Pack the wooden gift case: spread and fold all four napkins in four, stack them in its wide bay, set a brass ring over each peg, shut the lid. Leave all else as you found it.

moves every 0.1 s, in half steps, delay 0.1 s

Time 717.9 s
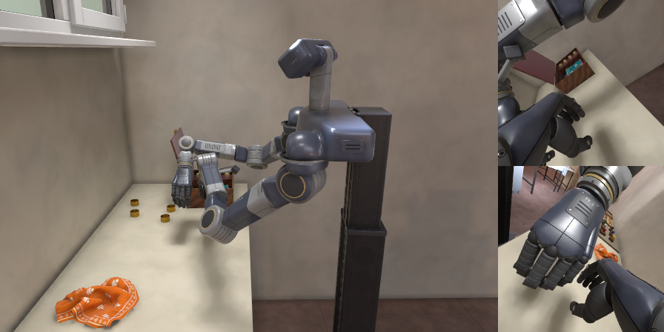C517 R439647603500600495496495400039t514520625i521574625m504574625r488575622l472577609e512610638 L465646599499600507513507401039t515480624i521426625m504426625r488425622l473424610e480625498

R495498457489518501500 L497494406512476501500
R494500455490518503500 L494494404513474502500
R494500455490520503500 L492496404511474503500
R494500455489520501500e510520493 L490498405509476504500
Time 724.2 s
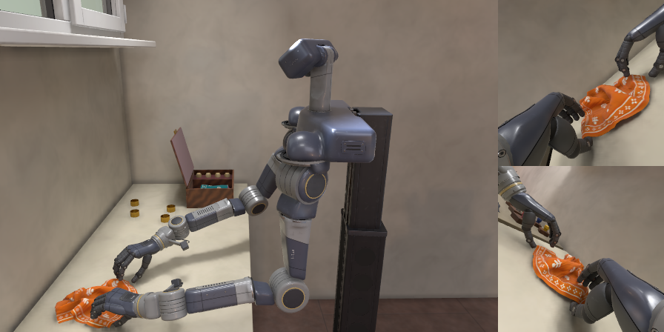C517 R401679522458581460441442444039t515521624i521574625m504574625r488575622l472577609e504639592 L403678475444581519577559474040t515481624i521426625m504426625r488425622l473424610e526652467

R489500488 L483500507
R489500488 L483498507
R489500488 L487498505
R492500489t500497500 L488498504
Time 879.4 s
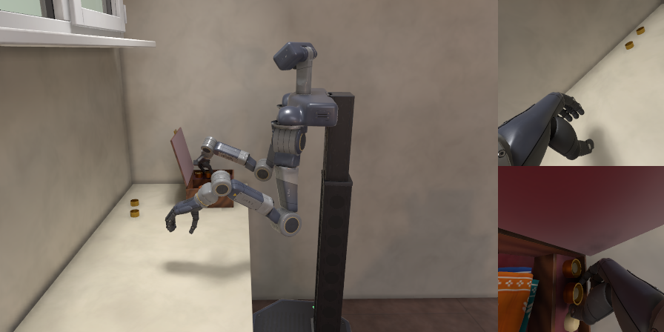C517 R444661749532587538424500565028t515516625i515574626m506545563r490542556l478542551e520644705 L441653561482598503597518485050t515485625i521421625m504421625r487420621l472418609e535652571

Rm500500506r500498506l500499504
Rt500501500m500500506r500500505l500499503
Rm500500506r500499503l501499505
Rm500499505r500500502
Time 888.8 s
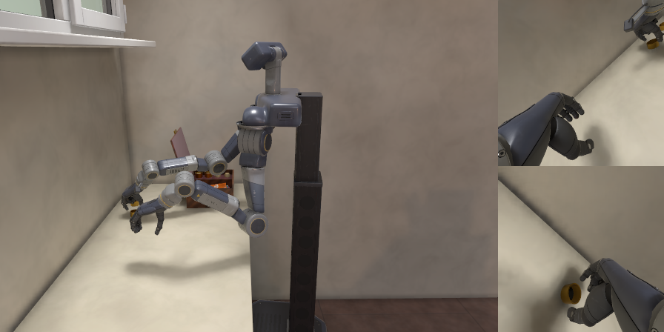C517 R368677659504597526401500515037t515511625i515582626m506544574r490540566l479539560e463627678 L411653559483598503597518485050t515485625i521421625m504421625r487420621l472418609e505652570

R503512501
R503506501
R501502502
hold
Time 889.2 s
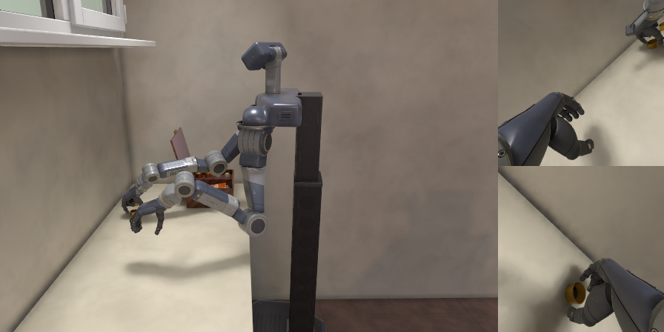C517 R368680659504597526401500515037t515511625i515582626m506544574r490540566l479539560e463627678 L411653559483598503597518485050t515485625i521421625m504421625r487420621l472418609e505652570

hold
hold
hold
R504498503
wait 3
Rt500506500i500496500
hold
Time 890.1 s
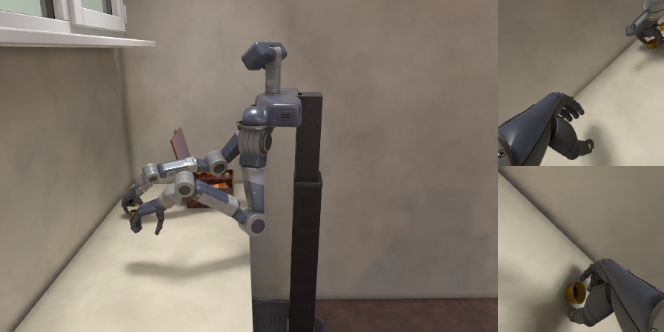C517 R368680660504597526401500515037t515511625i515582626m506544574r490540566l479539560e463627678 L411653559483598503597518485050t515485625i521421625m504421625r487420621l472418609e505652570

Ri500495500
Rt500504500i500495500
Rt500504500i500494500
Rt500504500i500494500
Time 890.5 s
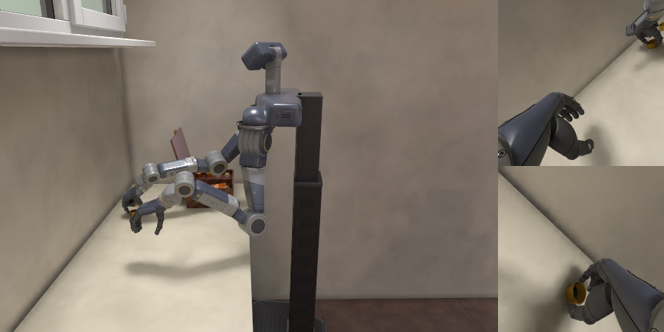C517 R368680659504597526401500515026t515518625i515575626m506544574r490540566l479539560e463627678 L411653559483598503597518485050t515485625i521421625m504421625r487420621l472418609e505652570

Rt500504500i500494500
Rt500504500i500494500
Rt500503499i500495499
Rt500509498i501491498m500500498r500500498l500500498
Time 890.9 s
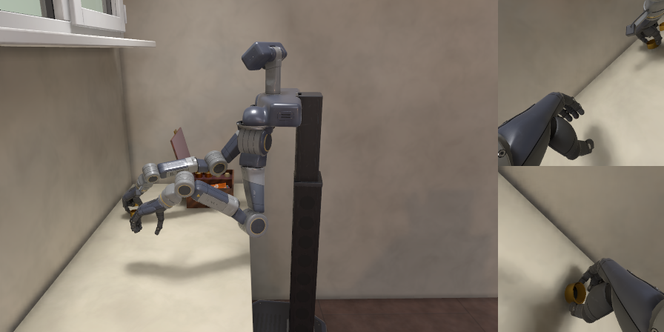C517 R368680659504597526401500515023t515520625i515571626m506544574r490540566l479539560e463627678 L411653559483598503597518485050t515485625i521421625m504421625r487420621l472418609e505652570

Rt501515497i502486496m500500497r500500497
Rm500500497l501500497
Rt501516497i501485497m500500497r500500497
Ri501486497m500500497r500500497l501501497
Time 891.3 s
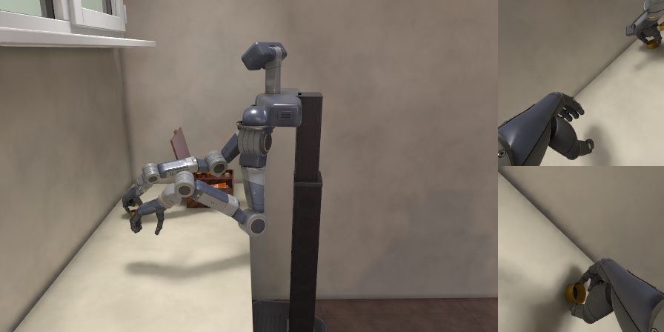C517 R368680660504597526401500515021t515521624i516570625m506544571r490540563l479539557e463627678 L411653559483598503597518485050t515485625i521421625m504421625r487420621l472418609e505652570

Rm500500497
Ri502485496m500500497r500500497l500500498
Rm500500497l500500498
Rm500500497r500501497l500500498
hold
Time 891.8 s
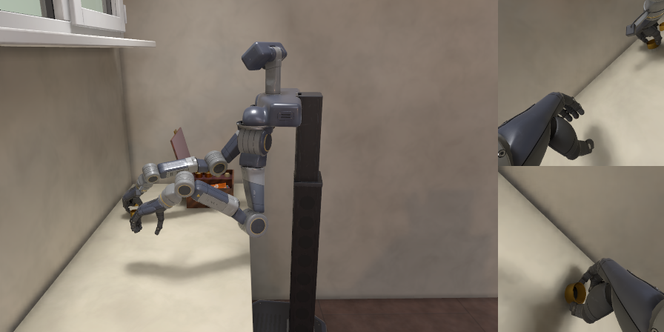C517 R368680659504597526401500515021t515521624i515570625m506544566r490540559l479540554e463627678 L411653559483598503597518485050t515485625i521421625m504421625r487420621l472418609e505652570

Rm500500497r500501498l500501498
hold
R503494501
R503488501m500501499r500501499l500501499
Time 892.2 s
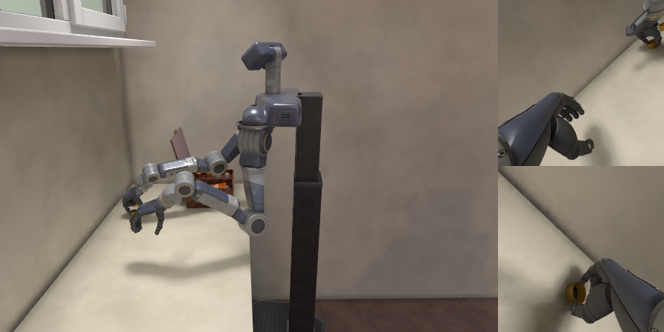C517 R368680659504597526401500515021t515521625i515570625m506544563r490541557l478541552e463627678 L411653559483598503597518485050t515485625i521421625m504421625r487420621l472418609e505652570

R503480501
R504472500
R509464495r499501499
R513460491
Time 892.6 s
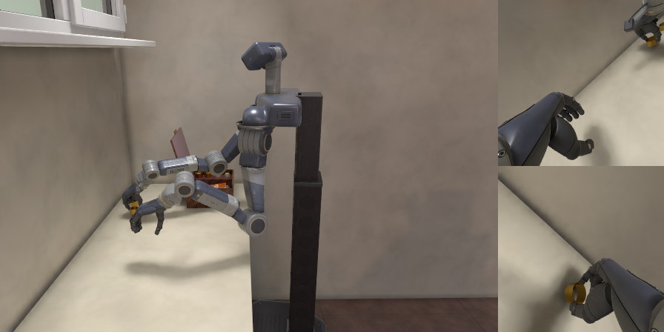C517 R368674659504597526401500515022t515521625i515570625m506545563r490542556l478541551e463627679 L411653559483598503597518485050t515485625i521421625m504421625r487420621l472418609e505652570

R517460489
R519462485
R523468483
R523472483
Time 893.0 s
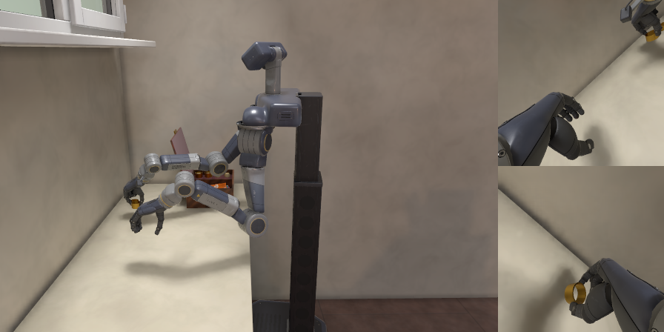C517 R372667656504597526401500515022t515521625i515570625m506545563r490543556l478541551e464628678 L411653559483598503597518485050t515485625i521421625m504421625r487420621l472418609e505652570

R520480487
R516486492
R511492494
hold
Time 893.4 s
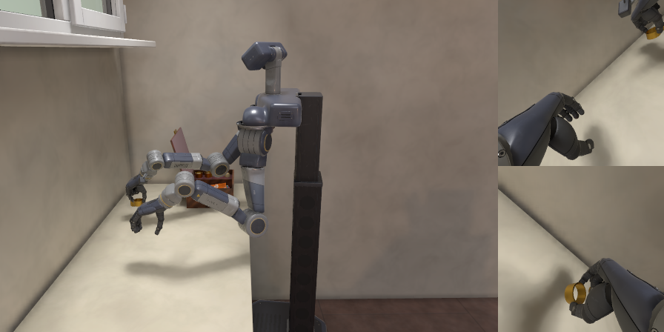C517 R375664653504597526401500515022t515521625i515570625m506545563r489543556l478541551e465629678 L411653559483598503597518485050t515485625i521421625m504421625r487420621l472418609e505652570

hold
hold
B496499500
B484497500
B469494500
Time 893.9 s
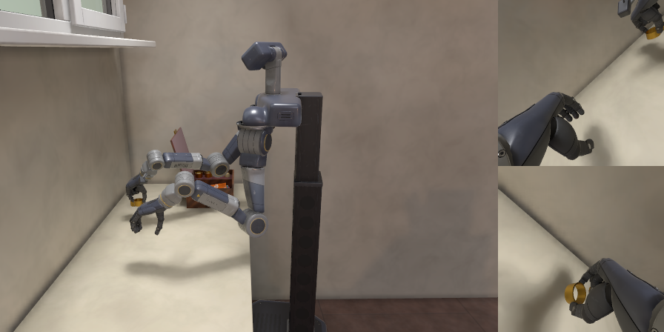C517 R376664653504597526401500515022t515521625i515570625m506545563r489543556l478541551e467629678 L412654559483598503597517485050t515485625i521421625m504421625r487420621l472418609e508652570

B456492500
B449490501
R508494502 B450490501
B459492500
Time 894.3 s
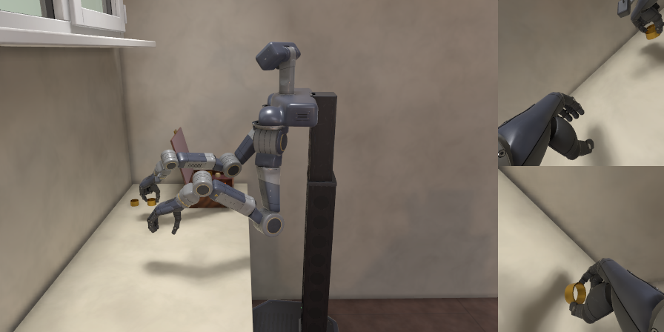C517 R397663654503597526401500515022t515521625i515570625m506545563r489543556l478541551e489630680 L433653560482598503597518485050t515485625i521421625m504421625r487420621l472418609e529652572

B473495500
B489498500
hold
hold
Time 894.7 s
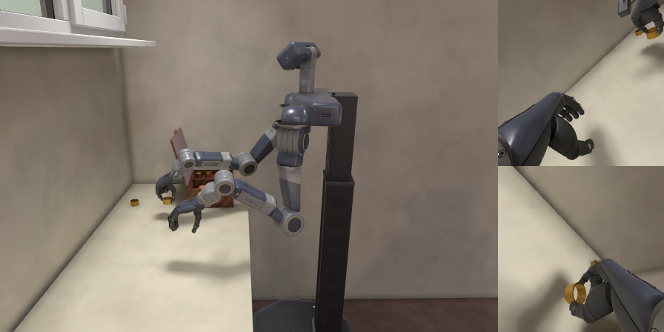C517 R406663655504597526401500515022t515521625i515570625m506545563r489543556l478541551e495629680 L442653561482598503597518485050t515485625i521421625m504421625r487420621l472418609e536652572

hold
hold
hold
hold
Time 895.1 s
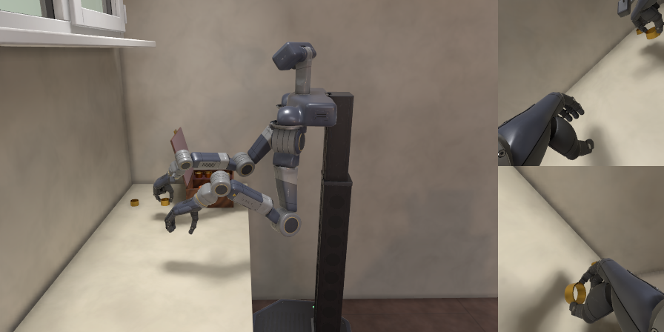C517 R406663655504597526401500515022t515521625i515570625m506545563r489543556l478541551e495629680 L442653561483598503597518485050t515485625i521421625m504421625r487420621l472418609e536652572

hold
hold
hold
R515492499
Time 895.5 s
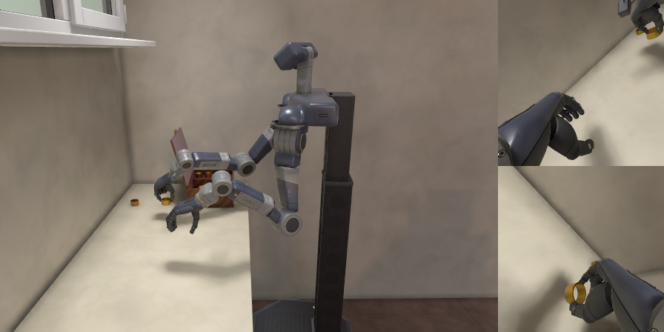C517 R406664655504597526401500515022t515521625i515570625m506545563r489543556l478541551e495629680 L442653561483598503597518485050t515485625i521421625m504421625r487420621l472418609e536652572

R529486498
R544478497
R555474498
R568468500
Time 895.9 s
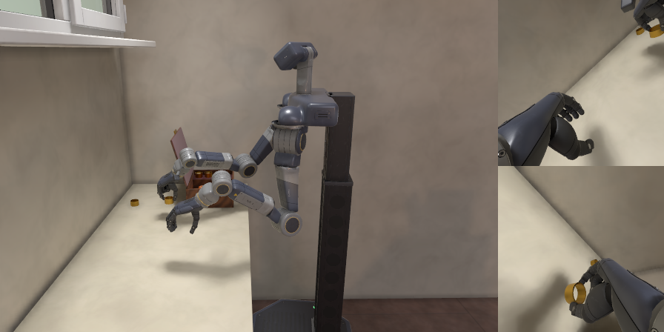C517 R413660654503597526401500515022t515521625i515570625m506545563r489543556l478541551e500633681 L442653561483598503597518485050t515485625i521421625m504421625r487420621l472418609e536652572

R574466503
R578464510499502498500
R579466517499504498500
R578468522502506499500
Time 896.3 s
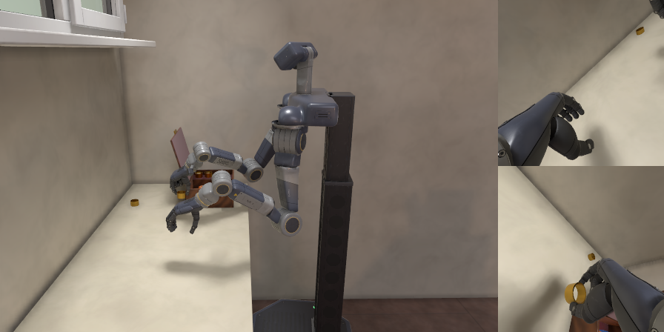C517 R428653655504597525401500516022t515521625i515570625m506545563r489543556l478541551e507640684 L442653561483598503597518485050t515485625i521421625m504421625r487420621l472418609e536652572

R575472530502510499500
R566478547501514497500
R555486564501516497500
R541490576500518500500
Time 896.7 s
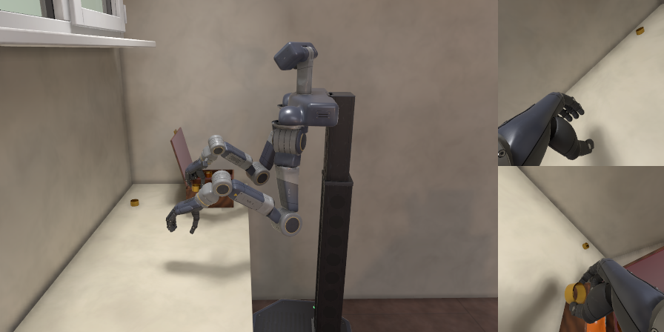C517 R443648663506597525403500523022t515521625i515570625m506545563r489543556l478541551e515644687 L442653561483598503597518485050t515485625i521421625m504421625r487420621l472418609e536652572

R530492581500520500500
R525494584502520499500
R522496584502518499500
R518496585500518500500
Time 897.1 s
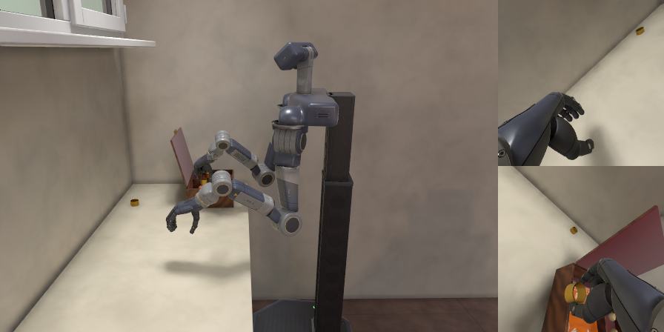C517 R450646681509597524407500537022t515521625i515570625m506545563r489543556l478541551e521647691 L442653561483598503597518485050t515485625i521421625m504421625r487420621l472418609e536652572

R516496585500518500500
R516496585500516500500
R516498585500514500500
R516500585500514500500
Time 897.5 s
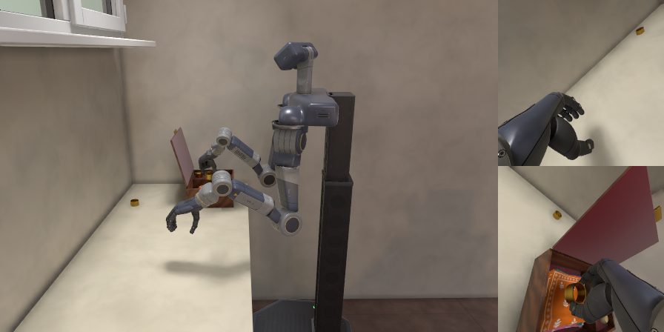C517 R453646700512597522413500549022t515521625i515570625m506545563r489543556l478541551e525648694 L442653561483598503597518485050t515485625i521421625m504421625r487420621l472418609e536652572

R516500585502514499500e512502518
R516500585502512499500e510500519
R516502585500512500500e510502515
R513506584501512502500
